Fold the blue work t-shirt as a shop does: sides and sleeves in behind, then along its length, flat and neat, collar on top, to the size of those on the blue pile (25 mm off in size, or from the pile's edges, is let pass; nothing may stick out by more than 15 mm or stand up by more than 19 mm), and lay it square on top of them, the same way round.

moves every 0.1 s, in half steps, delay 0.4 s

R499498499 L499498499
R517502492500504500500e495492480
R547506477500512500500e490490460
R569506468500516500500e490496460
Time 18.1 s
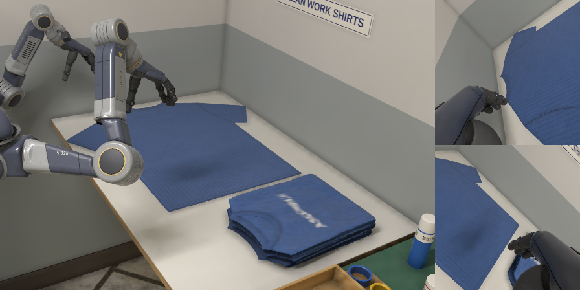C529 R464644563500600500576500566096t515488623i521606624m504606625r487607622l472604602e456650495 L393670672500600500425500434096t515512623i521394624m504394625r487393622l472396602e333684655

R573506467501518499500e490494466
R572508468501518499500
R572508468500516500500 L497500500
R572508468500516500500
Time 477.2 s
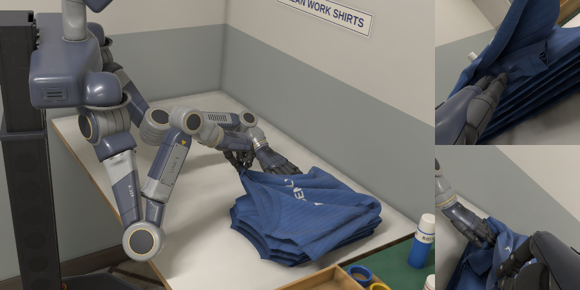C529 R528680551527596511588471538000t513541625i525550626m506552625r490543556l478542551e471700493 L559722587524593471443538573029t556396575i527357596m505347602r482355597l460377585e466675592

L493500513
L493498513
L493498513
L491498511
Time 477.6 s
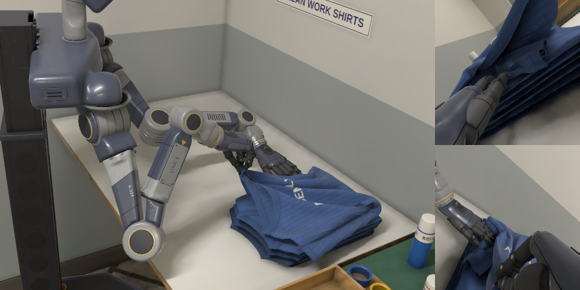C529 R528680551527596511588471538000t513541625i525550626m506552625r490543556l478542551e471700493 L558722590524593471443538573029t556396575i527357596m505347602r482355597l460377585e466675593

L494498508
hold
hold
hold
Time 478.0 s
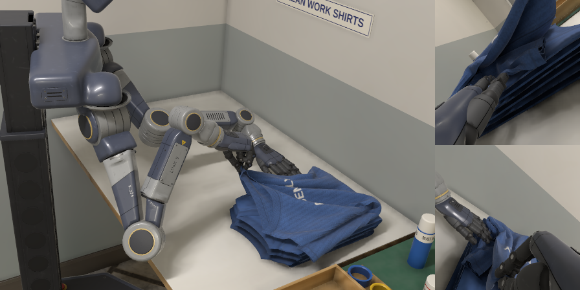C529 R528680551527596511588471538000t513541625i525550626m506552625r490543556l478542551e471700493 L557722592524593471443538573029t556396575i527357596m505346602r482355597l460377585e466676593

L496490501
L494482500501500501500
L493476501501500504500
L491474505
L490474512
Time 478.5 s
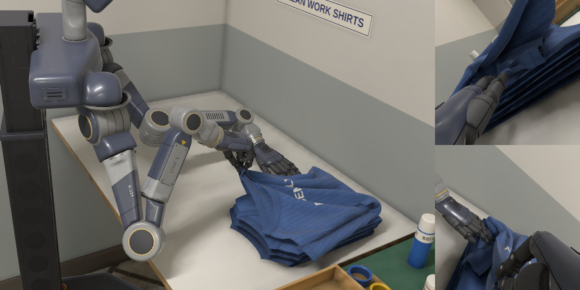C529 R528680551527596511588471538000t513541625i525550626m506552625r490543556l478542551e471700493 L557722593524593471443538573029t556396575i527357596m505346602r482355597l460377585e466676593

L487474515e504486496
L488472517
L490470515
L493470510500498500500
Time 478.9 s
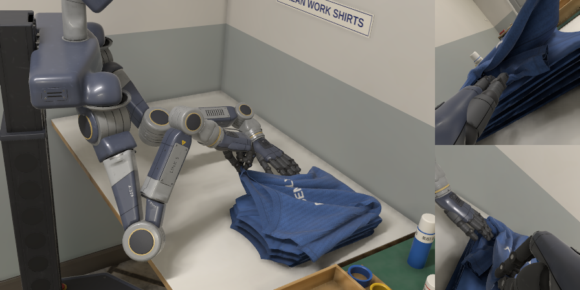C529 R528680551527596511588471538000t513541625i525550626m506552625r490543556l478542551e471700493 L556717593522593472442536573029t556396575i527357596m505346602r482355597l460377585e466675592

L498468504500496500500
L503468500500496500500
L504468499499494499500
L506468495499494499500
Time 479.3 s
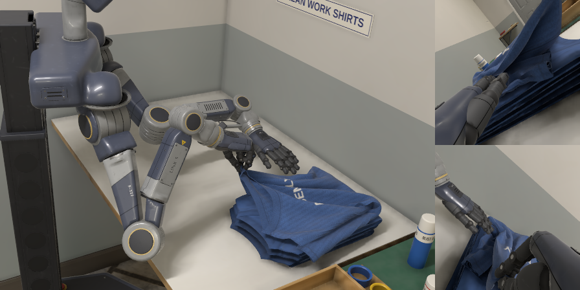C529 R528680551527596511588471538000t513541625i525550626m506552625r490543556l478542551e470700493 L554712596522593472443536573029t556396575i527357596m505346602r482355597l460377585e466673591

L509470492499496499500
L510472490500496500500
L513476490500494500500
L512478489499496499500e504482496
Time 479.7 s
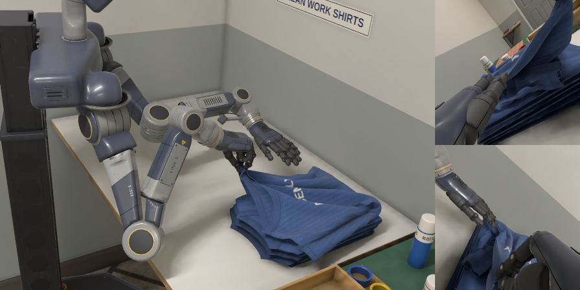C529 R528680551527596511588471538000t513541625i525550626m506552625r490543556l478542551e470700493 L554705596524593472440536571029t556396575i527357596m505346602r482355597l460377585e466670589

L509480489499498499500
L504488493
hold
hold
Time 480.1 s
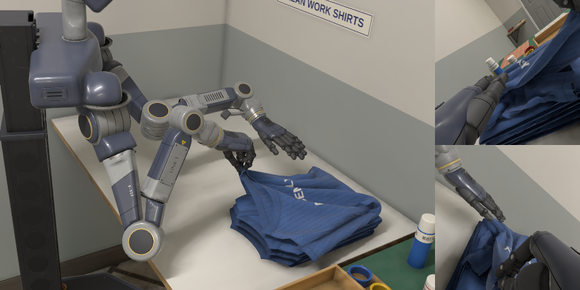C529 R528680551527596511588471538000t513541625i525550626m506552625r490543556l478542551e470700493 L557699594525593473437537569029t556396575i527357596m505346602r482355597l460377585e467668588

hold
Lt503502500i500502502
Lt518519511i499510511m500507506r500509508l500501502
Lt521547530i498522520m501519515r502546523l502520515
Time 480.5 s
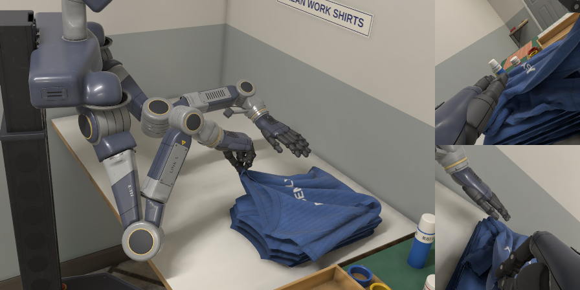C529 R528680551527596511588471538000t513541625i525550626m506552625r490543556l478542551e470700493 L559697592526593473437537568029t556396575i527357596m505346602r482355597l460377585e467666588

Lt500576544i498530523m501535520r506590506l511563514
Lt457591540i498528517m501536516r507591467l517580485
Lt445573523m501525509r505558450l514560460
Lt457543505i499508504m501514503l510523461
Lt480520497r501503488l505502482
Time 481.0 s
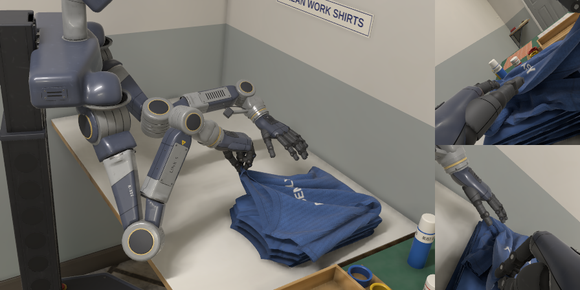C529 R528680551527596511588471538000t513541625i525550626m506552625r490543556l478542551e470700493 L559697592526593473437537568043t576423592i525371611m505359613r483382616l462388595e467666588

Lt489508498r500500494l502500495
Ll501500498
L499498501t496490501i500513501m500509500
L500498500t499486501i500516501m500512500
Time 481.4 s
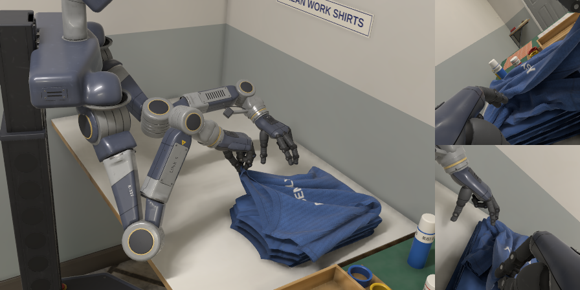C529 R528680551527596511588471538000t513541625i525550626m506552625r490543556l478542551e470700493 L559697592526593473437537568096t523507625i524393624m506392625r490460571l478461563e467666588

L503496497501500501500t500486501i500514501m500511500r500500499
L504496496503502503500i500512500m500512500
L506496497503502503500i500512500m500512500
L506496497503502503500t499498498i500511500m500512500
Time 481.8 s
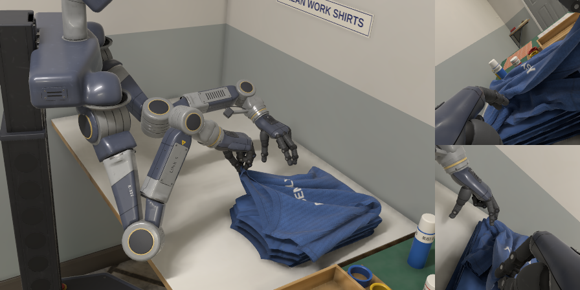C529 R528680551527596511588471538000t513541625i525550626m506552625r490543556l478542551e470700493 L559697592526593473437537568093t515508624i523402625m507398626r490460567l479461560e467666588

L507496496503502503500t499491500i500511500m500512500
L506494495504502502500t500489500i500505500m500512500
L506494495504504502500t500489500i500504500m500505500
L507494496t500490500m500504500
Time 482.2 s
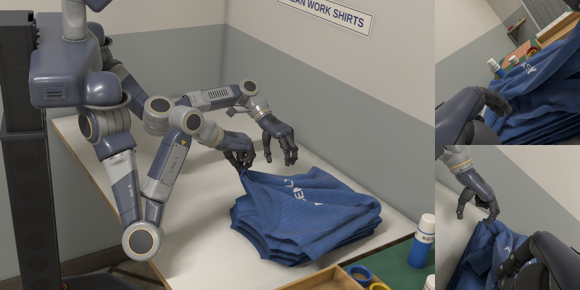C529 R528680551527596511588471538000t513541625i525550626m506552625r490543556l478542551e470700493 L561696592523594474437535569065t516496625i523418625m507413626r490460566l479461559e468665589

L507496496501502501500t500497499i500504499m500503499
L507496493503502503500t501486497i499509498m500510497r500500497l500499498
L509496495503502503500t500498500i500501500m500501500r500500499l501500500
L507496496503504503500t501487498i500504500m500505499r500500498l500500499
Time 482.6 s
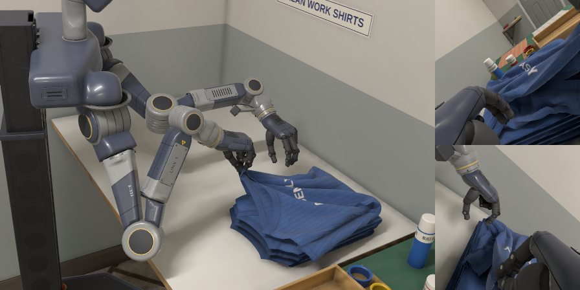C529 R528680551527596511588471538000t513541625i525550626m506552625r490543556l478542551e470700493 L563696590521595476438532572044t515485625i523426625m506425626r490460566l479461559e470663590

L506494495504504502500t499504501i501495501m500496501r500500501l500500501
L506494495504502502500m500497501r500500501l500500501
L506496497503502503500
L506496497
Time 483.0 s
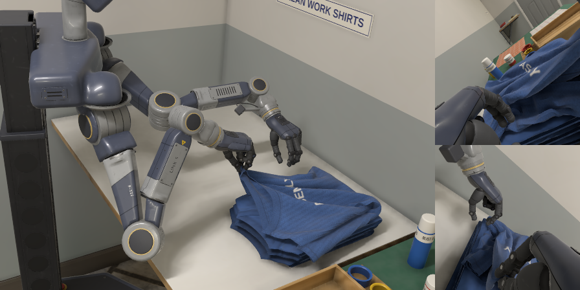C529 R528680551527596511588471538000t513541625i525550626m506552625r490543556l478542551e470700493 L565695589518596478439529573030t515476623i523431625m507430624r490460565l479461559e472662592

L504496496501502501500
L503496497
L501498499503502500500
L501504499
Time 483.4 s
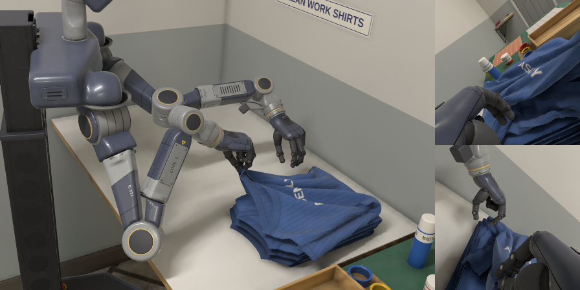C529 R528680551527596511588471538000t513541625i525550626m506552625r490543556l478542551e470700493 L567695588516597480440526576036t515479624i524427625m507427625r490460566l478461559e474660594

L504508499501502501500
L506512497501502501500
L507512496501502501500
L506514495501502501500
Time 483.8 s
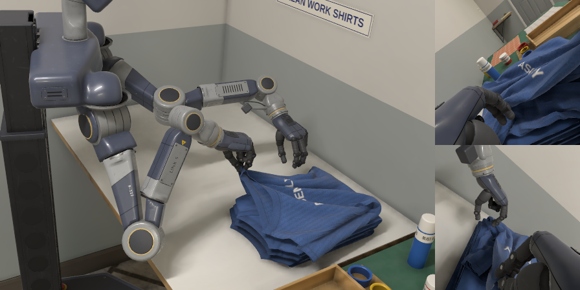C529 R528680551527596511588471538000t513541625i525550626m506552625r490543556l478542551e470700493 L568695587515597481441524577037t515479624i524427625m507427625r490460566l478461560e475659596

L506514495503504500500
L506514495503504500500
L507514493501504501500
L506516492501502501500
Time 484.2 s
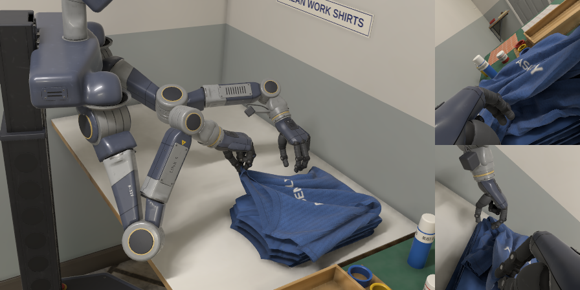C529 R528680551527596511588471538000t513541625i525550626m506552625r490543556l478542551e470700493 L570698586513598482441522578037t515479624i524427625m507427625r490460566l478461560e476659598

L504516493504502502500
L503516492
L504514493501500501500
L503514492
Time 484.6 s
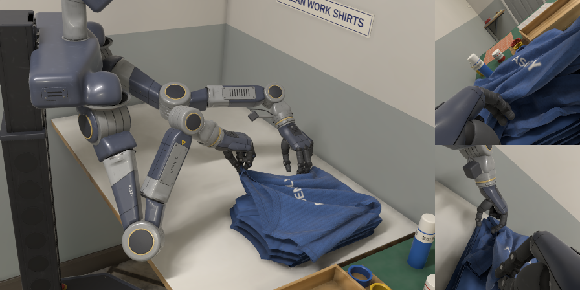C529 R528680551527596511588471538000t513541625i525550626m506552625r490543556l478542551e470700493 L572701585511598484443520580037t515479624i524427625m507427625r490460566l478461560e478659602

L502510493
L500508494501500499500
L499506496
hold
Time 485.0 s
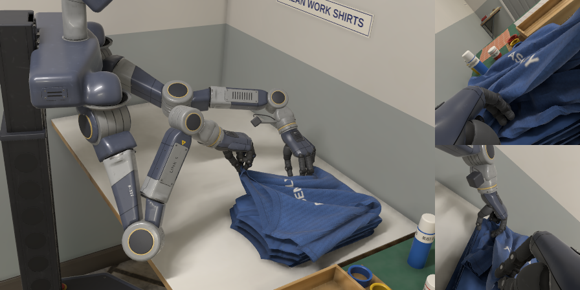C529 R528680551527596511588471538000t513541625i525550626m506552625r490543556l478542551e470700493 L573705582510599486444517581037t515479624i524427625m507427625r490460566l478461560e480659606

L497500500
hold
hold
hold
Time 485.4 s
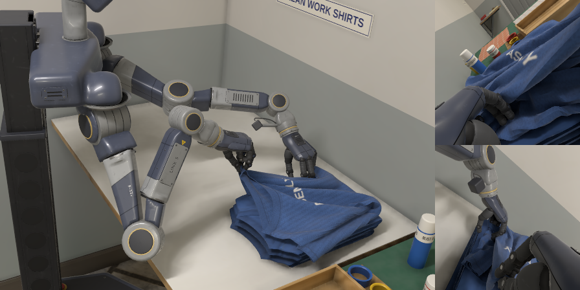C529 R528680551527596511588471538000t513541625i525550626m506552625r490543556l478542551e470700493 L574707581510599486444517581037t515480624i524427625m507427625r490460566l478461560e480659607

Lt501500500
Lt501500501
Lt501495500i500505500m500505499
L497500500497500500500t500495500m500505500
L499502499494500497500t500495500i500505500m500505500
L499502496493500496500t500495500i500505500m500504500
L500502494493500496500i500505500m500505500
L500502494493500496500t501499500i500505500m500505500
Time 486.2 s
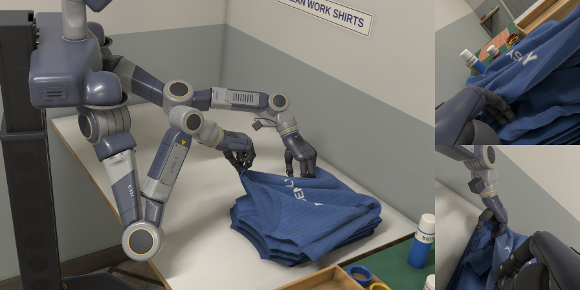C529 R528680551527596511588471538000t513541625i525550626m506552625r490543556l478542551e470700493 L574707581510599486444517581034t515479624i524430625m507429625r490460566l478461560e480659607

L500502494492500494500i500505500m500505500
L500502494490500493500i500505500m500505500
L499502496487500493500i500505500m500505500
L499504496486500491500i500505500m500505500
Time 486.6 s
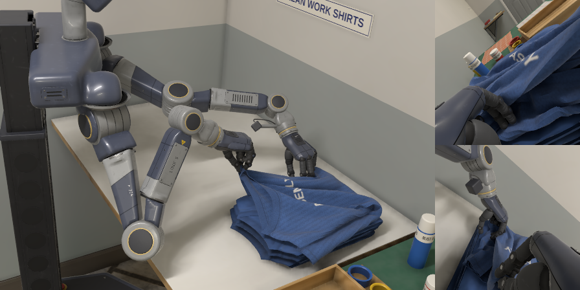C529 R528680551527596511588471538000t513541625i525550626m506552625r490543556l478542551e470700493 L575707581513598482444522580026t514477625i524436625m507435625r490460566l478461560e480659607

L500504497485500490500i500505500m500505500
L500504497483500488500t500499500i500505500m500505500
L499504499486500491500i500506500m500505500
L499504496493500496500i500506500m500506500
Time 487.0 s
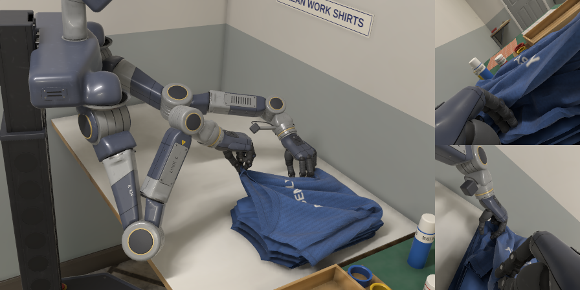C529 R528680551527596511588471538000t513541625i525550626m506552625r490543556l478542551e470700493 L575706579517595475445531578021t515478625i524442625m507441625r490460566l478461560e479661606

L499502496i500506499m500506500
L499502496499500499500t500496500m500504500
Lt501486497i498505498m499504497r500500499l501500499
Lt503472493i496510496m498510494r500500497l501500498
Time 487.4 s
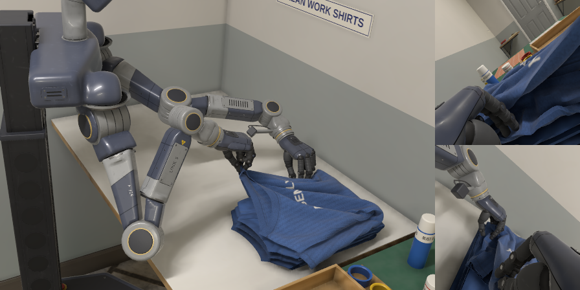C529 R528680551527596511588471538000t513541625i525550626m506552625r490543556l478542551e470700493 L576706579524591466448541574015t515478625i524448626m507447626r490460566l478461560e478663605

Lt505459484i494516492m498516489l501500497
Lt505461483i494516492m499517490r500500497
Lr500500497l501500497
Lt505466483m499514492
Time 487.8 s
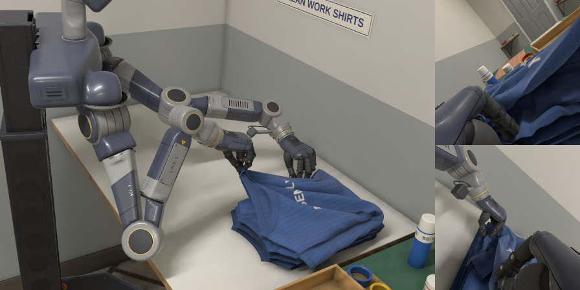C529 R528680551527596511588471538000t513541625i525550626m506552625r490543556l478542551e470700493 L576706578524591466448542574007t514475624i523454624m506452625r490460565l479461559e478663605

Lt505465482m498514491r500500497l500500498
Lt505465483r500499497l500500498
Ll500500498
Lr500499497l500499498
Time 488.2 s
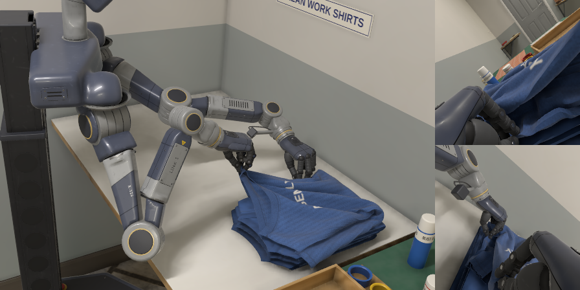C529 R528680551527596511588471538000t513541625i525550626m506552625r490543556l478542551e470700493 L576706578524591465448542574000t515465623i523455624m505457623r490460562l479461556e478663605

L497504500496500498500t505465482e501496501
L499504501493500496500r500499498l500499499
L497506503492500494500l500499499
L496508504493500496500r500499499l500499499
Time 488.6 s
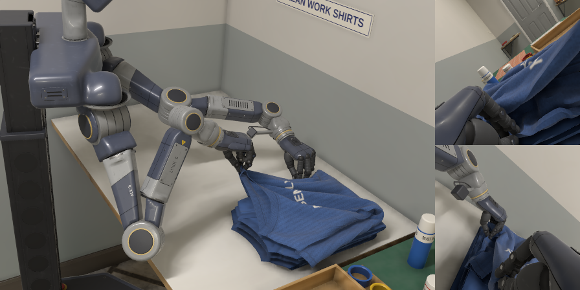C529 R528680551527596511588471538000t513541625i525550626m506552625r490543556l478542551e470700493 L576706578524591465448542574000t515464623i524454624m506457623r490459559l479461553e478663604

L496506504497500497500r499499499l500499499
L494504505
L493504507r500499499
L493504510t505467483
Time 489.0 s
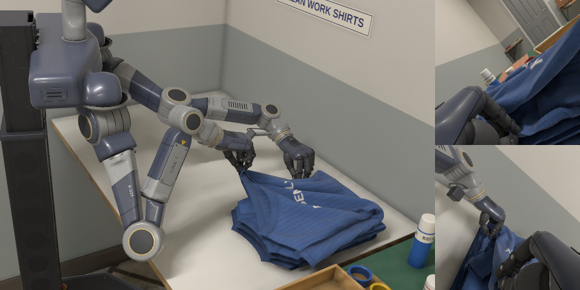C529 R528680551527596511588471538000t513541625i525550626m506552625r490543556l478542551e471700493 L576707578527588461449547572000t515463623i524454624m506457623r490458557l478459552e478663604

L493504510r500499500
L493504510
L493504510
L493504510
